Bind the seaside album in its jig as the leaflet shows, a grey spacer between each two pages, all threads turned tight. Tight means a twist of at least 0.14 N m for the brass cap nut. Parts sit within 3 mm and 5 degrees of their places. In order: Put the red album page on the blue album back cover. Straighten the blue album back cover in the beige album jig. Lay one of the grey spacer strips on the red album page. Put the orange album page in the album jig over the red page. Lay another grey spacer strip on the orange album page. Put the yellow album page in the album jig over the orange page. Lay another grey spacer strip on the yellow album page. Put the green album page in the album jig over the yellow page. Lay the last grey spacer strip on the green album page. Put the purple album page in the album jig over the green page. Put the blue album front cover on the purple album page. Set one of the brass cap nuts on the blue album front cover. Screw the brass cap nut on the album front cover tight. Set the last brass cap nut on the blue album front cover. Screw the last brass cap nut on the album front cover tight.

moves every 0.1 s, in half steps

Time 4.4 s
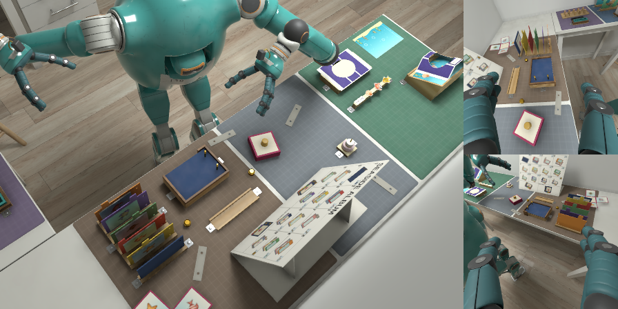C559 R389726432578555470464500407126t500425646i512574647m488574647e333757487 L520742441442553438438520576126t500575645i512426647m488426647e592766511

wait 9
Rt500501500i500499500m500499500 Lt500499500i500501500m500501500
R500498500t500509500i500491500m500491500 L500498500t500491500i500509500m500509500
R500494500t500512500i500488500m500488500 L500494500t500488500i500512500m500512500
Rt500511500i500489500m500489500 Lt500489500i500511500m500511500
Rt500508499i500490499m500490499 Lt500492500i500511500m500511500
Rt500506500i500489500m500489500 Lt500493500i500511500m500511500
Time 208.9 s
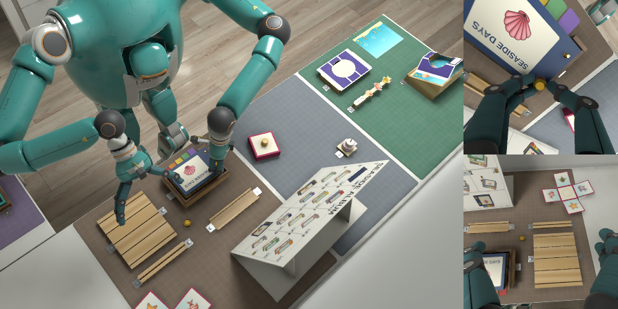C559 R460753362541577451424499435126t500407633i512592635m488591635e365727374 L502782407500600500507500600018t500519645i512482647m488484646e536707471

L498500499500386500500m500496500
L496500498500386500500t500502500e497492497
L496500498501388498500i500499500m500497501
L498500499501388498500
L499500497500386500500i500499500
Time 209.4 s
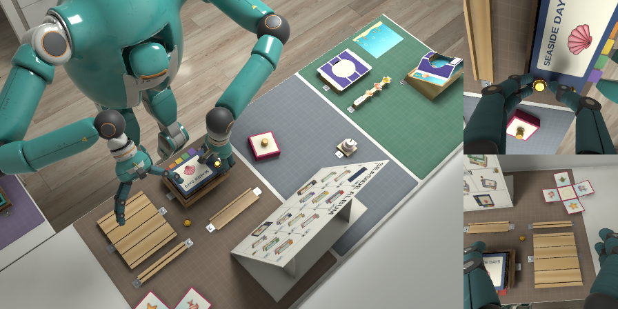C559 R459753362541577451424499435126t500407633i512592635m488591635e365727374 L501782407500600500417500556025t500522646i512480647m488480647e536706470

L499500497500386500500
L499500497500388500500
L501500498501388498500
L502500496501386498500
L502500496500386500500
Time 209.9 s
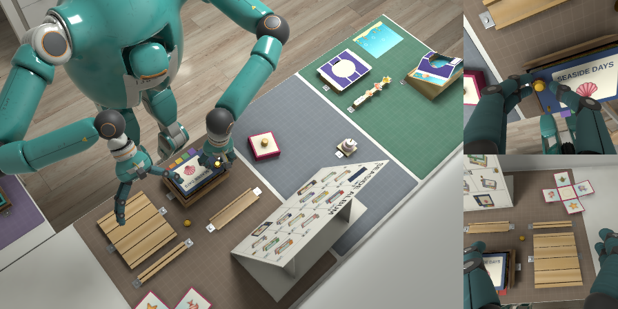C559 R459753362541577451424499435126t500407633i512592635m488591635e365727374 L501782406500600500410500456025t500522646i512479647m488479647e535706470

L501500498500386500500e498492499
L503500499501386498500
L503498499501388498500
L502500501500388500500
L503500499500386500500
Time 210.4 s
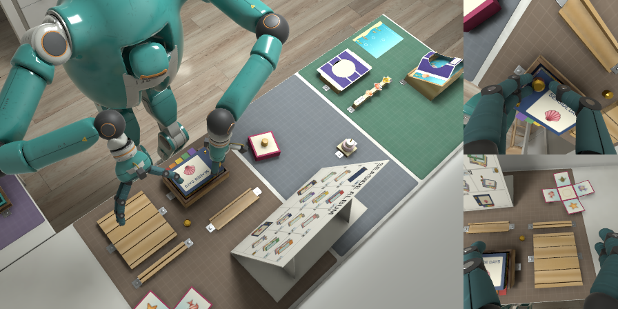C559 R459753362541577451424499435126t500407633i512592635m488591635e365727374 L502782406500600500493500400025t500522646i512479647m488479647e535705470

L502500501501386498500
L502500501501388498500
L502500501500388500500
L503500503500386500500
L503500503501386498500
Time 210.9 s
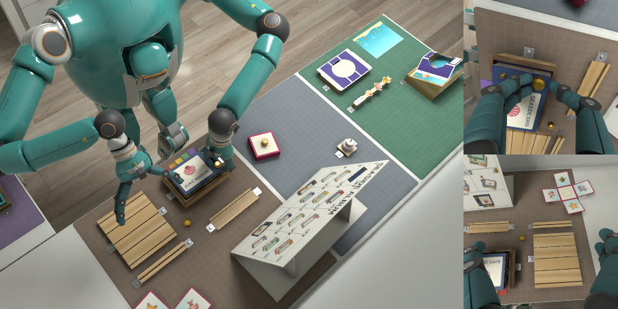C559 R460753362541577451424499435126t500407633i512592635m488591635e365727374 L502782406500600500583500444025t500522646i512479647m488479647e535704470

L501500503501388498500e499488497
L499500502500388500500
L499500502500386500500
L501500503501386498500
L500500504501394498500
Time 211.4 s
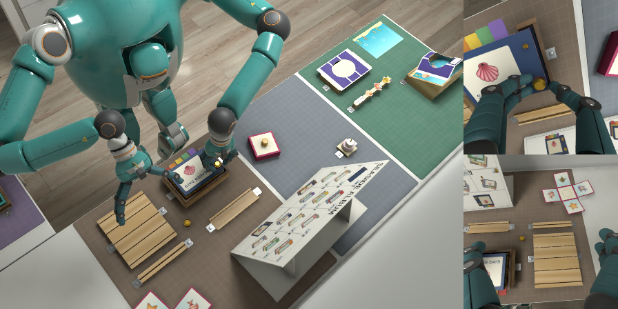C559 R460753362541577451424499435126t500407633i512592635m488591635e365727374 L503782407500600500590500544025t500522646i512479647m488479647e535702470

L499500502500434500500
L500500500500476500500
hold
hold
Lt500496500i500504500m500505500
L498500499500502500500t500495500i500505500m500506500
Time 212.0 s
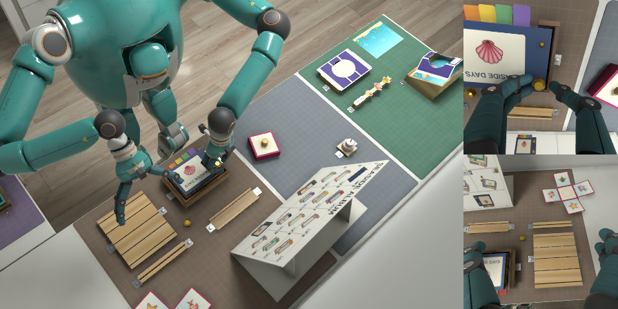C559 R459753362541577451424499435126t500407633i512592635m488591635e365727374 L502782407500600500573500568024t500521646i512480647m488480647e535701470

L498500499500504500500t500495500i500505500m500506500
L499500497500512500500t500499500i500501500m500502500
L501500498499548502500t500495498i500504498m500504498
L501500498499588502500t500489496i500508497m500508497
L501500498500608500500t500485493i500512495m500511495
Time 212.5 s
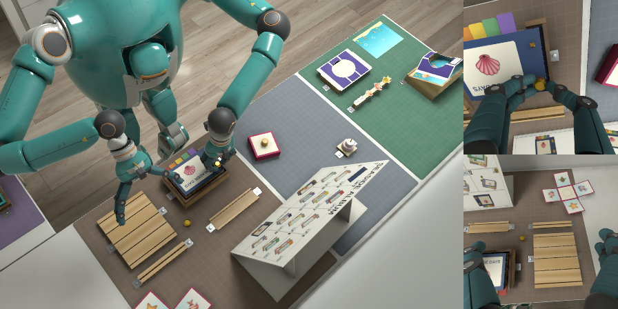C559 R460753362541577451424499435126t500407633i512592635m488591635e365727374 L502782406500600500592500538013t500515645i512484646m488487646e535702470

L502500496500612500500t500485494i500513496m500511496
L500500496499612502500t500488495i500511496m500509496
L500500496499612502500t500492497i500509497m500507498
L499500497500612500500t500491496m500508497e496498498
L499500497500612500500t500489496i500511496m500509497
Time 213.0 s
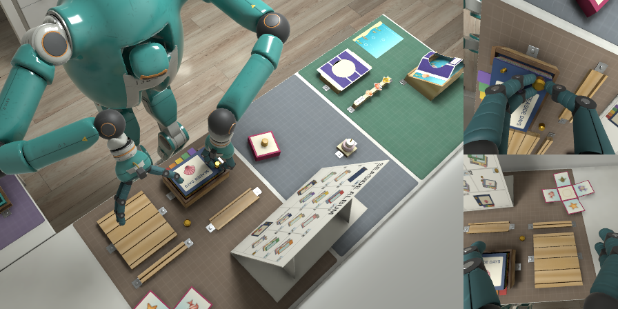C559 R460753362541577451424499435126t500407633i512592635m488591635e365727374 L502783406500600500580500440011t500514644i512485646m488487646e535704470

L499500497500612500500t500488495i500512496m500510496
L499500497499612502500t500490496i500511496m500509497
L499498497497612501500m500510496
L499498497497612501500
L499500497500612500500m500509496
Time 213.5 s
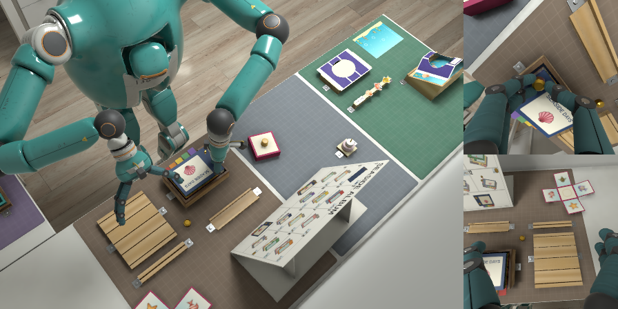C559 R459753362541577451424499435126t500407633i512592635m488591635e365727374 L501782406500600500490500401011t500514644i512485646m488487646e535705470

L498500499500614500500t500491496
L500500500499614502500i500510497m500509497
L500500500499612502500
L500500500499612502500
L500500500497612501500e502496501
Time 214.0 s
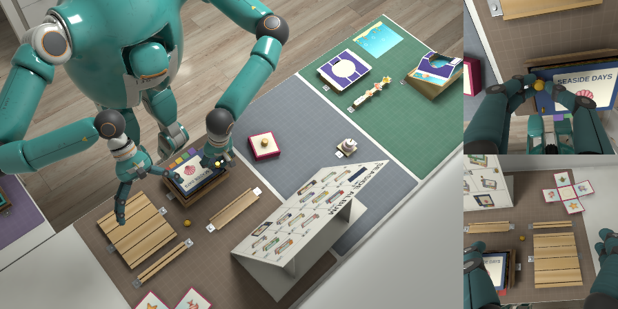C559 R459753362541577451424499435126t500407633i512592635m488591635e365727374 L501783406500600501409500459011t500514644i512485646m488487646e535706470

L500498500497612501500
L501498498499612502500
L501500498500612500500
L500498500500614500500t500491497i500508497m500507497
L500498500499614502500i500507497
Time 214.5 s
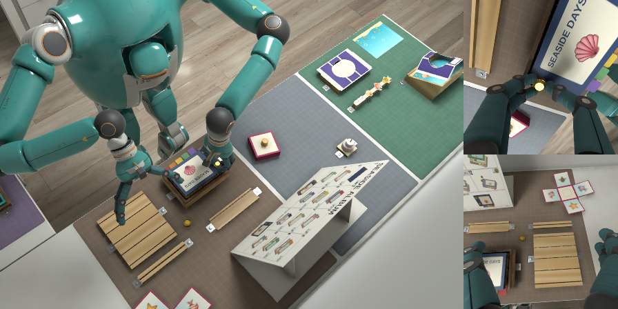C559 R460753362541577451424499435126t500407633i512592635m488591635e365727374 L501783407501600500418500558011t500515645i512486646m488488646e536706470

L501500498499612502500
L501500498499612502500m500506498
L501498498499612502500t500491496i500506498m500505498
L501498498499612502500
L501500498499606502500
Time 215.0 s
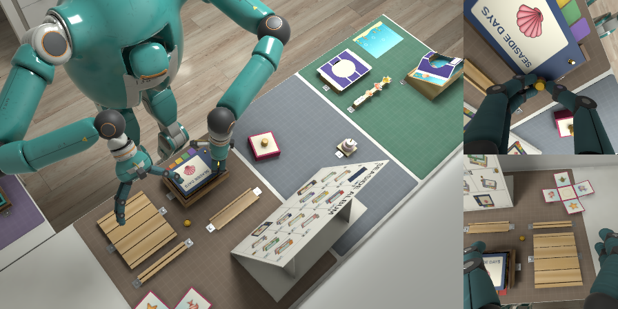C559 R460753362541577451424499435126t500407633i512592635m488591635e365727374 L502783407500600500497500600011t500515645i512486646m488488646e536707471

L501498498500568500500t500491497
hold
Lt500492497i500506498m500504498
Lt500494498i500504499m500503499
Lt500496498i500503499m500502499
L500500500500502500500t500498500i500501500m500501500
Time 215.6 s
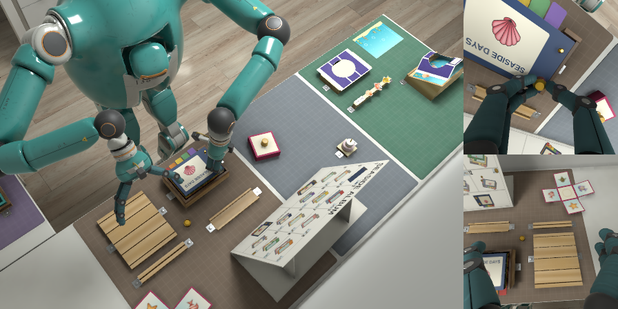C559 R460753362541577451424499435126t500407633i512592635m488591635e365727374 L502782407500600500537500593012t500516645i512486646m488488646e536708471

Lt500501500i500499500m500499500
L500498500500502500500t500502500i500498500m500498500
L500498500500496500500t500503500i500497500m500497500
L498498499500456500500t500504500i500496500m500496500e500492500
L497500501500412500500
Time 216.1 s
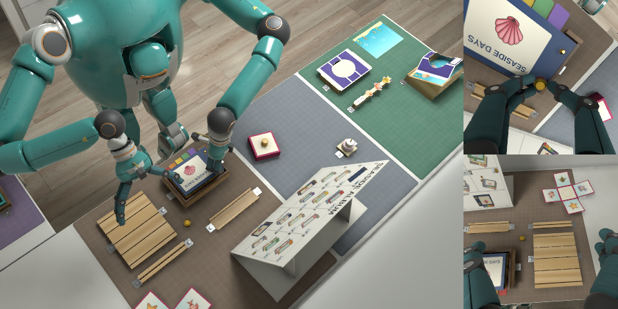C559 R460753362541577451424499435126t500407633i512592635m488591635e365727374 L502782407500600500526500597019t500519646i512482647m488485646e536707471

L497500501500392500500i500497500m500496500
L497502501500388500500m500496500
L498502499501386498500t500501500
L496502498501386498500i500499500
L496500498500386500500
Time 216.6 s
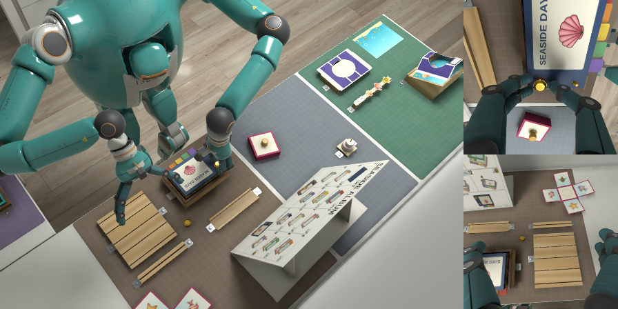C559 R460753362541577451424499435126t500407633i512592635m488591635e365727374 L501782407500600500438500579025t500522646i512480647m488480646e536707470

L499498497500388500500m500499501
L501500498500388500500e497492497
L499500497501386498500
L499500497501386498500
L501500498501388498500
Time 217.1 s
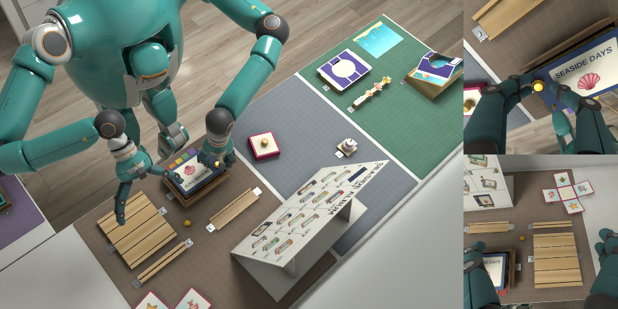C559 R460753362541577451424499435126t500407633i512592635m488591635e365727374 L501782406500600500401500486026t500522646i512479647m488479647e535706470

L503500497500388500500
L503500497500386500500
L503500499501386498500
L503500499501386498500
L503500499501388498500
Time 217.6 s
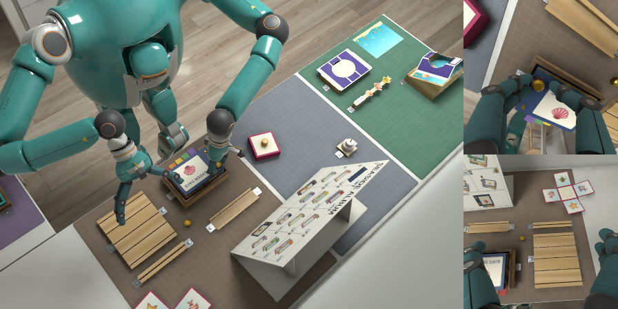C559 R459753362541577451424499435126t500407633i512592635m488591635e365727374 L502782405500600500473500404026t500522646i512479647m488479647e535705469

L502500501500388500500
L502498501500386500500
L504500502501386498500e500488500
L502500501501386498500
L502500501501388498500
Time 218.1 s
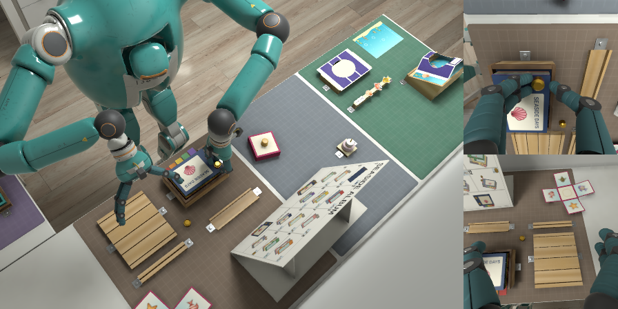C559 R460753362541577451424499435126t500407633i512592635m488591635e365727374 L502782406500600500570500428026t500522646i512479647m488479647e535703469

L501500503500388500500
L501500503500386500500
L501500503500386500500
L499500502501388498500
L498500504501388498500
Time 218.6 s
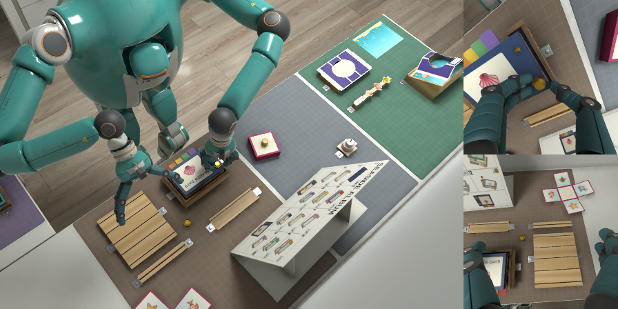C559 R460753362541577451424499435126t500407633i512592635m488591635e365727374 L502782406500600500597500524026t500522646i512479647m488479647e535702470

L498500504500394500500
L499504502500432500500
L500508500
L500506500500496500500
hold
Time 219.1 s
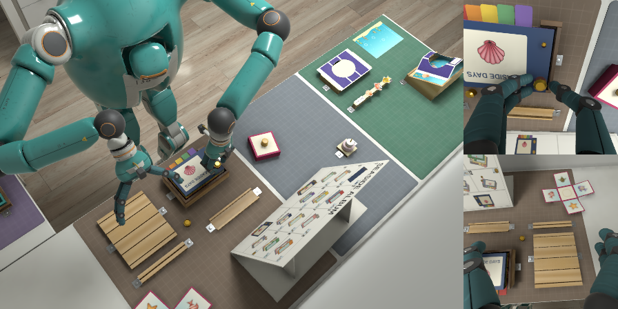C559 R459753362541577451424499435126t500407633i512592635m488591635e365727374 L502783407500600500573500569025t500522646i512479646m488479646e535702470

hold
hold
L502502501t500491500i500508500m500508500
L504500500501504498500t500497499i500502500m500502500
Lt500489496i500508497m500509497
L502500501502504501500t500482491i500514494m500515494
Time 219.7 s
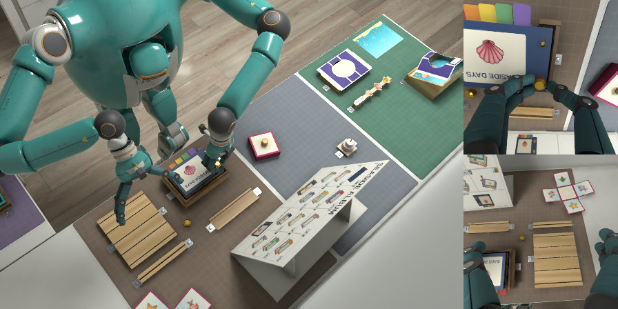C559 R460753362541577451424499435126t500407633i512592635m488591635e365727374 L503783407500600500574500568016t500517645i512483646m488484646e535702470

Lt500480491i500516494m500516494
L500498500500510500500t500485494i500515495m500509497
L501498498498544499500t500487495m500505499
L501498498500578500500
L501500498500596500500t500486494i500516494m500507498
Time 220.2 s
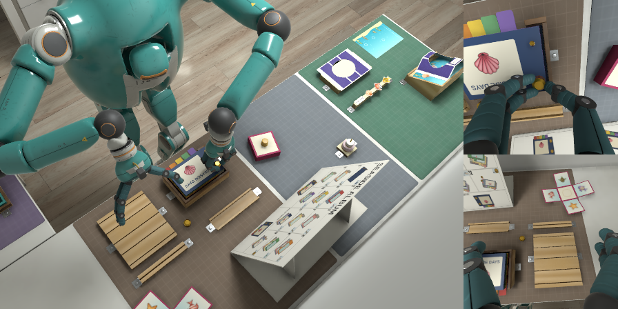C559 R459753362541577451424499435126t500407633i512592635m488591635e365727374 L503783406500600500591500542010t500513644i512484646m488489645e535702470

L499500497500600500500
L499500497499600502500e496498498
L499498497499598502500
L501498498500600500500
L501500498500600500500
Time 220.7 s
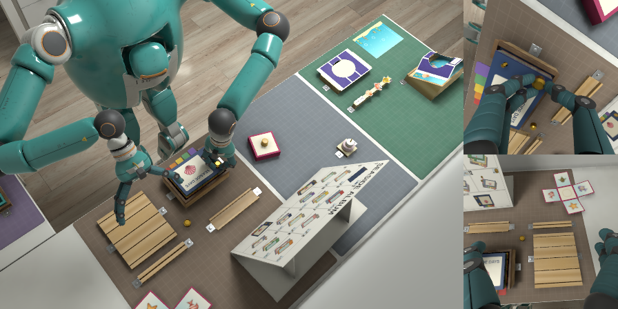C559 R459753362541577451424499435126t500407633i512592635m488591635e365727374 L502783406500600500588500453009t500513644i512483646m488489645e535703470

L501500498500600500500t500485493i500518493m500509496
L501500498500600500500t500483492i500520492m500511495
L503500499500600500500t500481490i500522491m500513494
L503500499498592499500t500480489i500523490
L503500499498558499500
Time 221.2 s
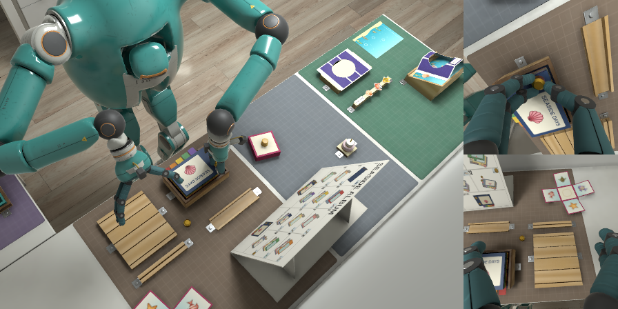C559 R459753362541577451424499435126t500407633i512592635m488591635e365727374 L501783406500600500518500402009t500512644i512483646m488490645e534705469

L505498498500522500500t500480490
hold
hold
L505498498498500499500t500485493i500518493m500510496
L505498498498502499500t500495498i500506498m500503499
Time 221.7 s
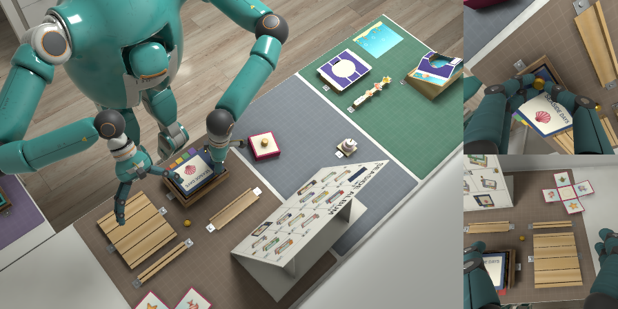C559 R459753362541577451424499435126t500407633i512592635m488591635e365727374 L501783406500600500507500400009t500513644i512483646m488490645e534705469

Lt500501500i500499500m500499500
L505496498500502500500t500502500i500498500m500498500
Lt500503500i500497500m500497500
L505496498498494499500t500503500i500497500m500497500
L507498499498456499500t500503500
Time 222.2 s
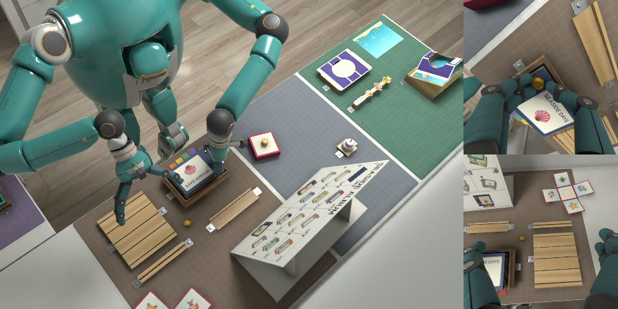C559 R459753362541577451424499435126t500407633i512592635m488591635e365727374 L502782405500600500510500401018t500517644i512479647m488485646e535705469

L506498500500414500500m500498499
L506500502500392500500i500501500
L504500502501396498500m500501499
L502500501501434498500
L500500500500476500500m500502499
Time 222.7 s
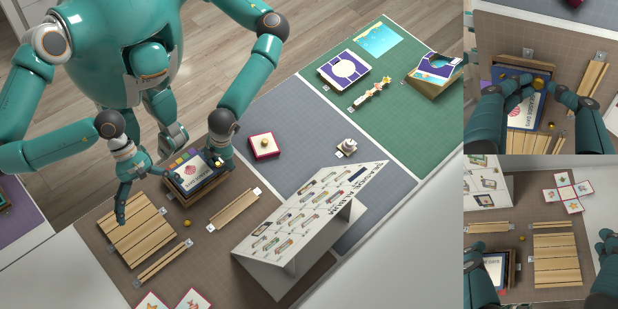C559 R459753362541577451424499435126t500407633i512592635m488591635e365727374 L503782406500600500576500435020t500518644i512479647m488483645e535704470

Lm500502499
Lm500502499
Lt500499502i500505500m500497502
Lt500498501i500510500m500496502
L499502502500502500500t500497501i500506500
L497502501500504500500t500495500i500500499
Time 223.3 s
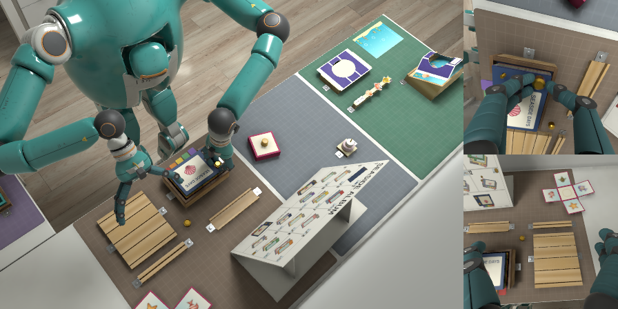C559 R459753362541577451424499435126t500407633i512592635m488591635e365727374 L502782406500600500576500435017t500516645i512483648m488480646e535704470

Lt500499500i500503499m500501500
L498502499500502500500t500492496i500511496m500507498
L497502501500508500500t500485493i500517494m500513496
L498502499500534500500t500490496i500512496m500508498
L498502499500562500500t500490496i500513496e499496497
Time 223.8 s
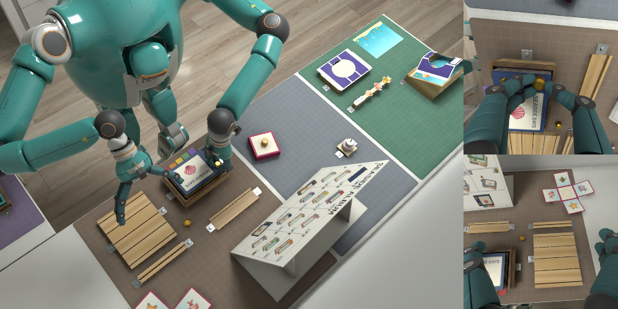C559 R460753362541577451424499435126t500407633i512592635m488591635e365727374 L502783406500600500563500422011t500514645i512484647m488486645e535704470

L498500499500576500500t500487494i500515495m500505498
L498500499500574500500t500485493i500516494m500507497
L500500500500546500500t500483491i500518493m500507497
Lt500484493m500506498
Lt500484492
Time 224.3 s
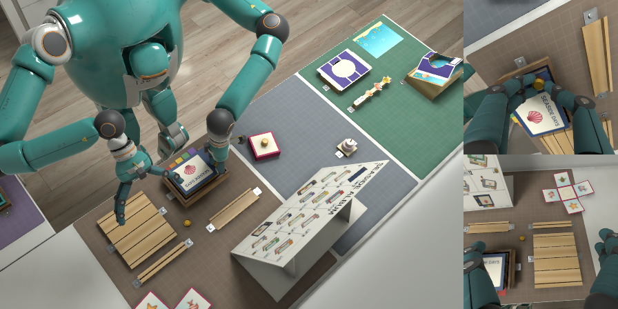C559 R459753362541577451424499435126t500407633i512592635m488591635e365727374 L502783406500600500526500403009t500513644i512484647m488488644e535704470

L500500500500502500500t500481490i500520491m500508496
Lt500479489i500522490m500511495
L502500501500500500500
L502500501500506500500t500479489i500523490m500511496
L500500500500538500500
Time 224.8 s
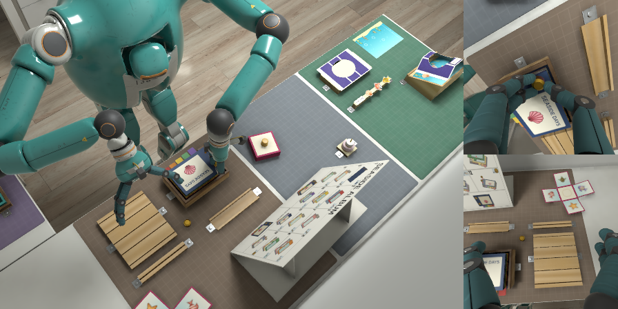C559 R459753362541577451424499435126t500407633i512592635m488591635e365727374 L502783406500600500520500402009t500512644i512484647m488488644e535704470

L500500500500568500500
L500500500500552500500
L500500500500520500500
hold
hold
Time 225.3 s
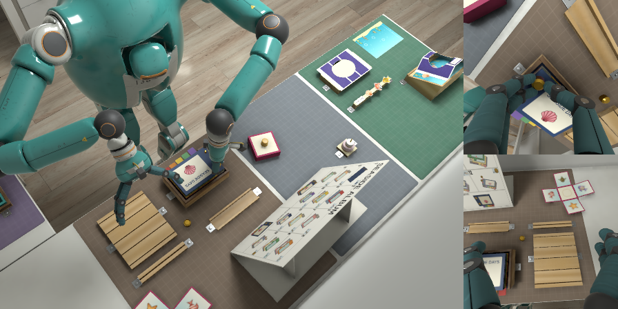C559 R459753362541577451424499435126t500407633i512592635m488591635e365727374 L501783406500600500491500400009t500512644i512484647m488488644e535705469

L500498500499540502500
L500498500499572502500
L500500500500554500500
L501500498500520500500
L501500498500504500500
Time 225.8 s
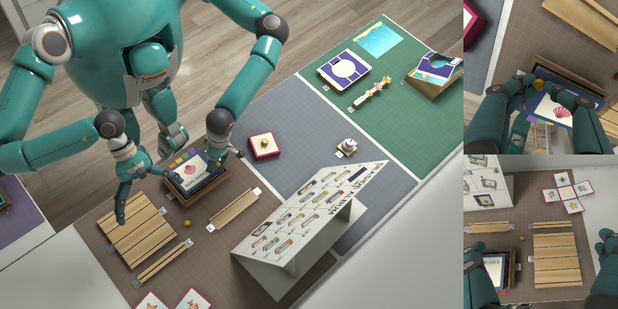C559 R459753362541577451424499435126t500407633i512592635m488591635e365727374 L501783406500600500457500410009t500512644i512484647m488488644e535705470

hold
L501498498498506499500
L501498498500538500500
L501500498500568500500
L501500498500552500500
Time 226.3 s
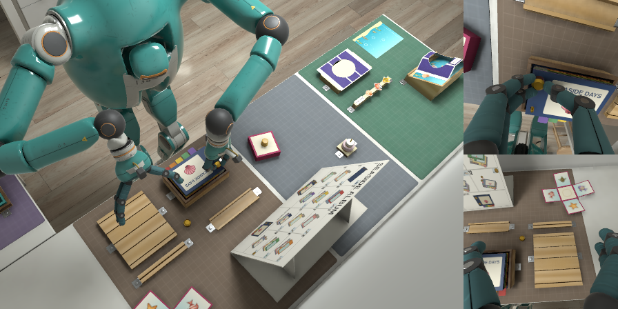C559 R459753362541577451424499435126t500407633i512592635m488591635e365727374 L501783406500600501432500427009t500512644i512484647m488488644e535706470

hold
L501500498498504499500
hold
hold
L501498498499538502500
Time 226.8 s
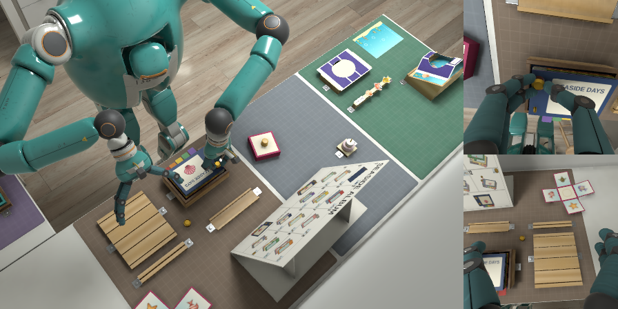C559 R459753362541577451424499435126t500407633i512592635m488591635e365727374 L501783406500600500427500432009t500512644i512484647m488488644e535706470

L501498498499572502500
L501500498500556500500
hold
L502500496
hold
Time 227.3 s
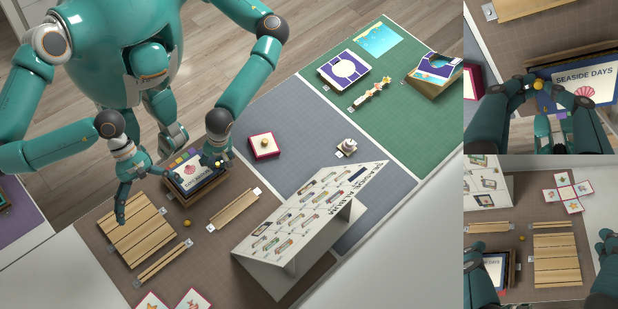C559 R459753362541577451424499435126t500407633i512592635m488591635e365727374 L501783407500600500409500458009t500512644i512484647m488488644e535706470

L502500496500508500500
L502500496500540500500
L501500498497568501500
L501500498497552501500
L502500496500522500500i500525489
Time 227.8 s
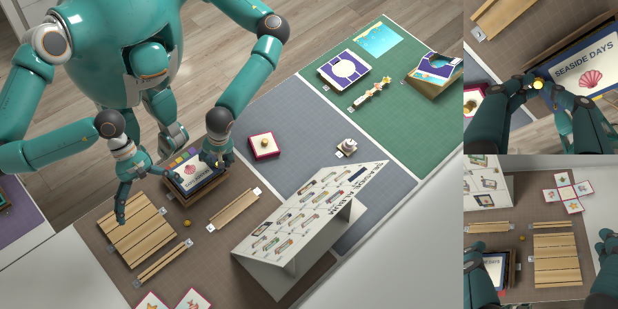C559 R460753362541577451424499435126t500407633i512592635m488591635e365727374 L501782407500600500400500491008t500512644i512483647m488490644e536706470

hold
Li500526488m500506497
Lt500484493i500520492m500504498
Lt500495498i500507498m500502499
Lt500501500i500499500m500499500
Lt500502500i500498500m500498500
Lt500503500i500497500m500497500
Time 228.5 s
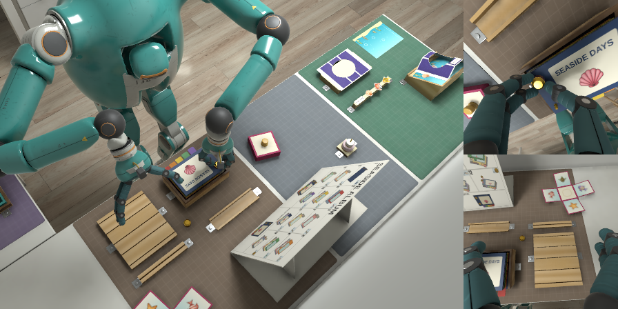C559 R459753362541577451424499435126t500407633i512592635m488591635e365727374 L501782407500600501400500492012t500514644i512481647m488489644e535706470

Lt500504500i500496500m500496500
Lt500511501i500492500m500488502
Lt500511501i500492499m500486502
Lt500507501i500496499m500486502
L498500499i500500499m500494501
